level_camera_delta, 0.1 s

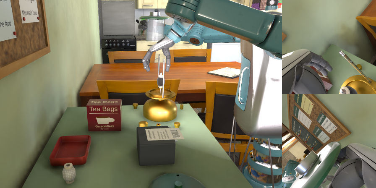R 66 54 1229, 49 0 -87, -87 0 -48, 90, tips 14 -7 125, 23 99 126, 6 97 126. L 71 222 991, 0 100 0, 99 0 -13, 66, tips 15 -6 125, 24 -87 126, 6 -87 125. Base. Camera 441, 0 32 95, 100 0 0

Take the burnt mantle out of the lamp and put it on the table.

R500499499500500500485t503530503i500487502m500482500 L515506503500493500501t500500500i500500500m500500500 B500500500
